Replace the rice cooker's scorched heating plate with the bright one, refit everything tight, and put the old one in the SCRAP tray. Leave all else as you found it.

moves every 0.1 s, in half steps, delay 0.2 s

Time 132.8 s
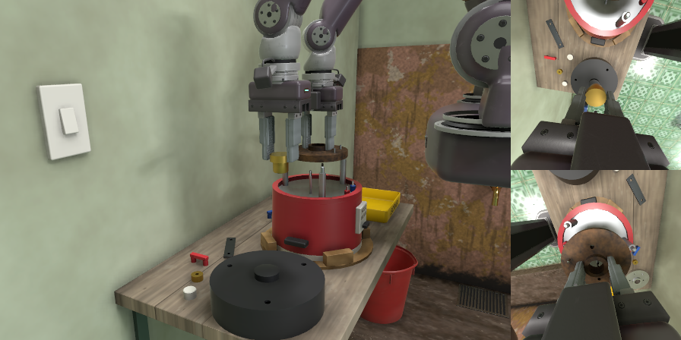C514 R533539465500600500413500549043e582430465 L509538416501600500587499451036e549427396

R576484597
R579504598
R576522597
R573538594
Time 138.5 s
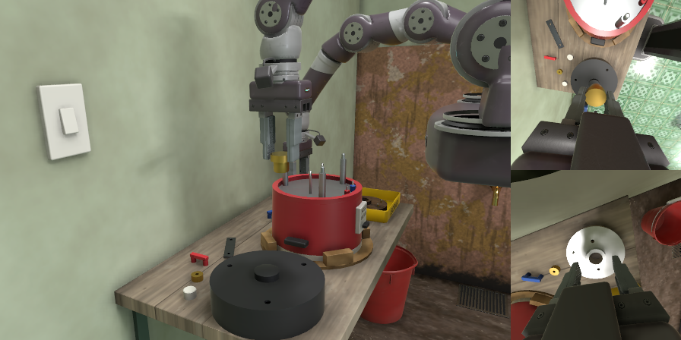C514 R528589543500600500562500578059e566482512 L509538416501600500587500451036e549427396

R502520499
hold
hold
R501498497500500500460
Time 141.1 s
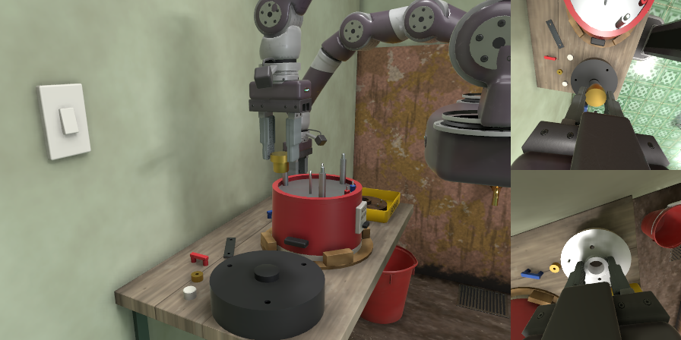C514 R528582542500600500557500582043e566478511 L509538417501600500587499451036e550427396

R504390429499456498500
R506402416499452498500
R506414403500446500500
R505424393498444501500
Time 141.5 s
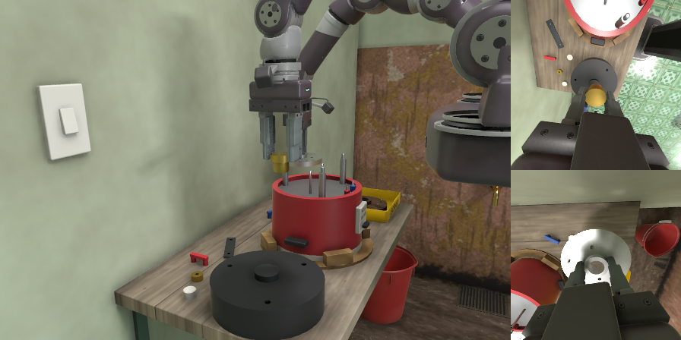C514 R528557528500600501527500596043e571452499 L509538416501600500587499451036e549427396

R507436386497442499500
R507448382499440498500
R508458377499438498500
R507466375497436499500
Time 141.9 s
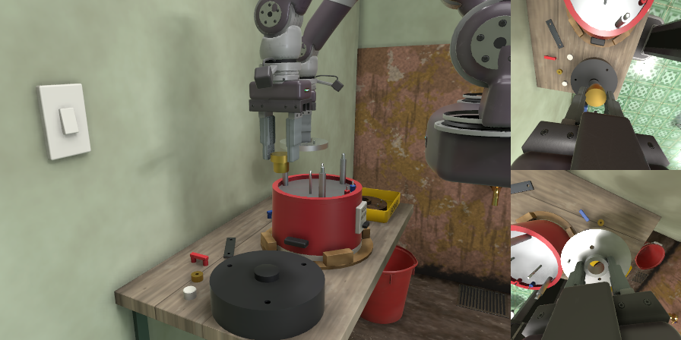C514 R529545508499600501491499600043e574441488 L509538416501600500587499451036e549427396

R509476373497434499500
R509486373497432499500
R509496381498432501500
R507504394498436501500
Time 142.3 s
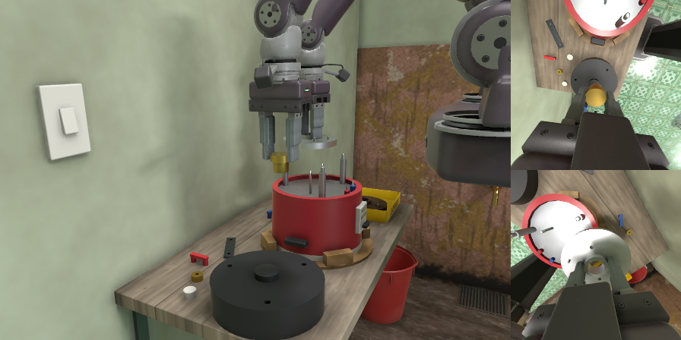C514 R529540482500600501447500585043e578434474 L509538416501600500587499451036e549428396

R505512425498446501500
R505516456499458498500
R502510480500476500500
R503502495
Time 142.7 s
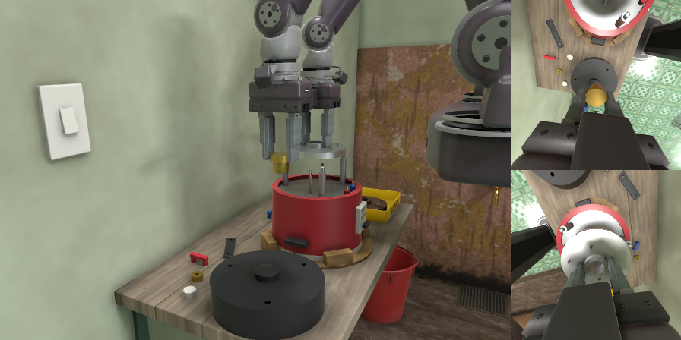C514 R530541463500600500417500556043e578434464 L509538416501600500587499451036e549428396

hold
hold
hold
R502496499
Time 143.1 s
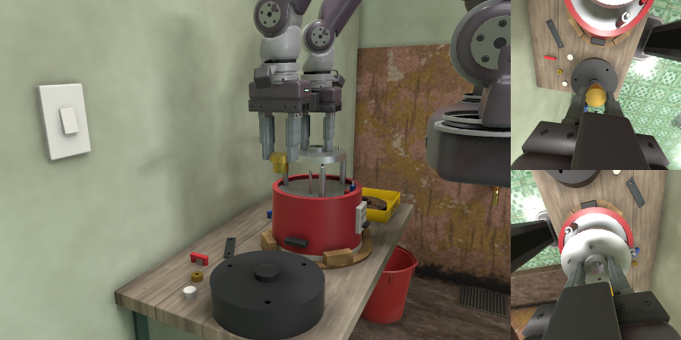C514 R530543462500600500413500550043e577434462 L509538416501600500587499451036e549428396

R502506499
R504524501
R505530503
R503524501
R502512499
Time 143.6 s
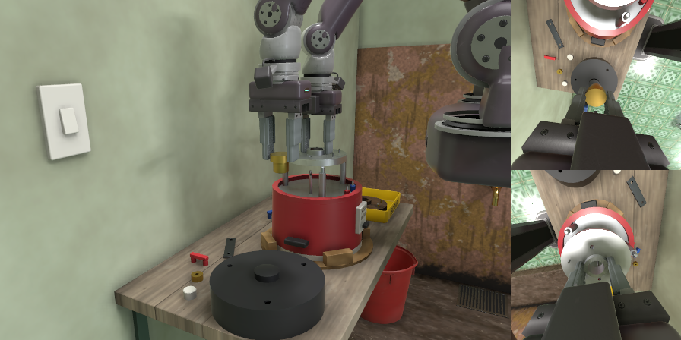C514 R530546462500600500413500550043e575437462 L509538416501600500587499451036e549428396

R504504499
R504498501
hold
hold
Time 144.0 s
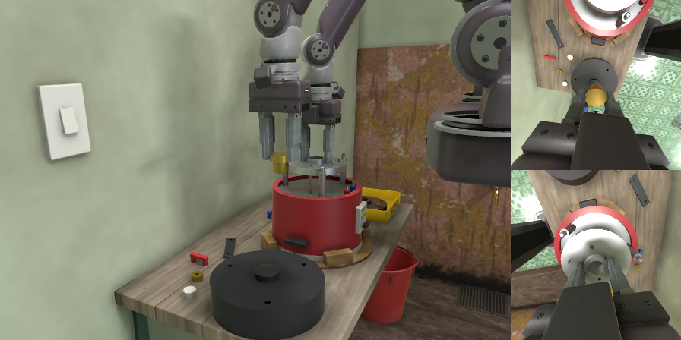C514 R530549462500600500413500550043e574438462 L509538416501600500587499451036e549428396

hold
hold
R503496501
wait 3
R502514499
R502534499
R504546501
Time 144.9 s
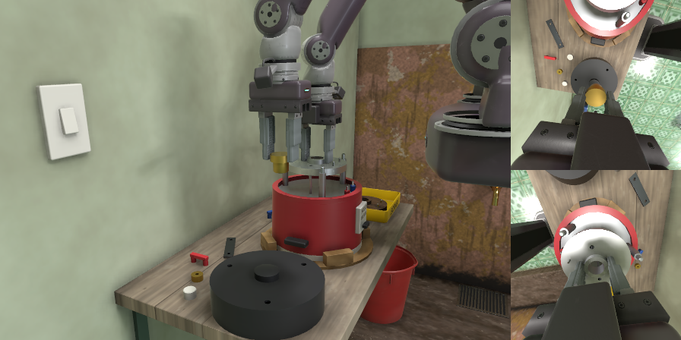C514 R530549462500600500413500550043e574438462 L509538416501600500587499451036e549428396

R504546501
R503536501
R502526499500502500516
hold
